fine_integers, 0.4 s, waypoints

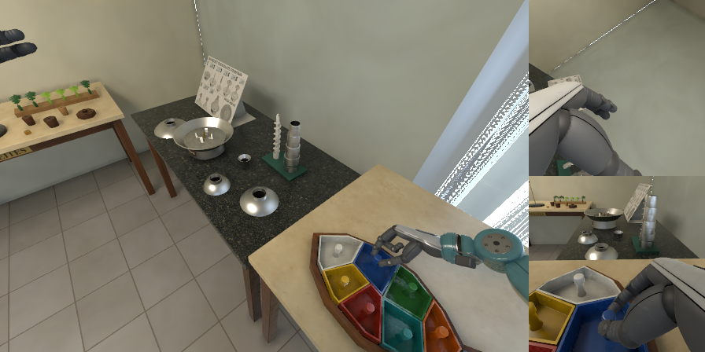R 463 -210 59, -30 56 -77, 88 48 0, 5, tips 16 32 124, 16 59 125, 7 45 63. L 365 401 529, 54 -83 17, -84 -53 9, 96, tips 15 12 123, 21 -106 124, 4 -106 125. Base. Camera 123 17 610, 71 15 -69, 20 -98 0
46287,-20972,5881,-12786,-21542,-4685,505,1617,3216,12429,1562,5948,12525,695,4495,6296,36454,40051,52869,14657,-7078,16617,9600,1512,1193,12311,2122,-10562,12426,408,-10615,12531,0,0,0

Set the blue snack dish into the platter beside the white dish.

46287,-20977,6127,-12790,-21542,-4667,901,1590,2906,12448,1548,6237,12557,692,4507,6304,36470,40046,52869,14657,-7076,16617,9600,1511,1192,12311,2123,-10561,12426,408,-10614,12531,3,-1,0
